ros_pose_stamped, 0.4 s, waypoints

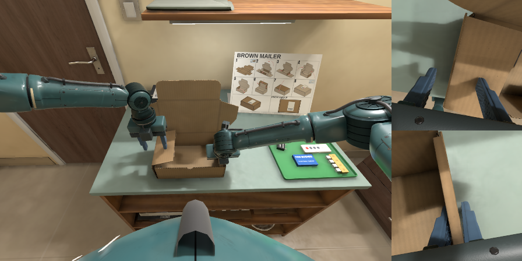R 504 -101 24, 44 -8 -89, 3 -99 11, 16. L 486 145 109, 1 -6 -100, 3 -100 6, 60. Base. Head 0 45. Camera 108 0 562, 71 0 -71, 0 -100 0
right_pose: {position: {x: 0.5037, y: -0.1010, z: 0.0238}, orientation: {x: 0.972, y: 0.026, z: 0.227, w: 0.048}}
right_gripper: {position: 0.0156}
left_pose: {position: {x: 0.4858, y: 0.1453, z: 0.1086}, orientation: {x: 1.000, y: 0.014, z: 0.005, w: 0.028}}
left_gripper: {position: 0.0602}
base: {forward: 0.0000, left: 0.0000, turn_left: 0.000}
head: {pan: -0.001, tilt: 0.785}

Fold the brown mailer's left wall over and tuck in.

right_pose: {position: {x: 0.5054, y: -0.1019, z: 0.0137}, orientation: {x: 0.970, y: 0.025, z: 0.234, w: 0.058}}
right_gripper: {position: 0.0130}
left_pose: {position: {x: 0.4898, y: 0.1374, z: 0.0930}, orientation: {x: 0.999, y: 0.013, z: 0.045, w: 0.015}}
left_gripper: {position: 0.0603}
base: {forward: 0.0000, left: -0.0002, turn_left: 0.000}
head: {pan: -0.003, tilt: 0.785}
